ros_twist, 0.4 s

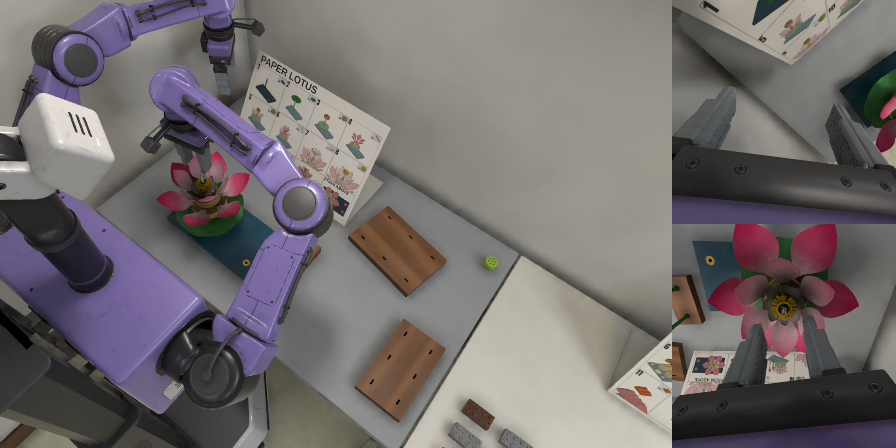R 375 135 259, 0 0 -100, -18 98 0, 39. L 620 276 258, 0 0 -100, -80 -59 0, 94. Base. Camera -4 -458 1085, 46 26 -85, 59 -80 7

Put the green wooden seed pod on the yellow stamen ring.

right_twist: {linear: {x: 0.000, y: 0.000, z: 0.000}, angular: {x: 0.00, y: 0.00, z: 0.00}}
right_gripper: {position: 0.039}
left_twist: {linear: {x: 0.000, y: 0.000, z: 0.000}, angular: {x: 0.00, y: 0.00, z: 0.00}}
left_gripper: {position: 0.094}
cmd_vel: {linear: {x: 0.021, y: 0.000}, angular: {z: -0.014}}
